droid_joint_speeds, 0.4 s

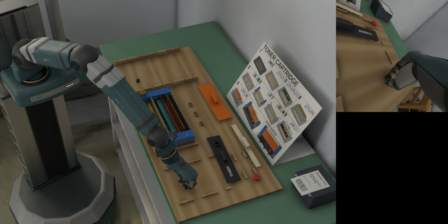R joints -20 63 66 14 0, 743 263 36, 0 0 -100, 94 34 0, 3, tips 15 33 124, 16 59 125, 7 44 65. Torso joints 674. Base. Camera 1509 -341 1386, -58 40 -71, 57 82 0

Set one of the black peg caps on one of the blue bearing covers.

[-0.14, -0.29, 0.40, -0.11, 0.00, 1.00, 0.000, 0.000, 0.000, 0.000, 0.000, 0.000, 0.000, 0.000, -0.004, 0.000, 0.000, 0.000, 0.000]
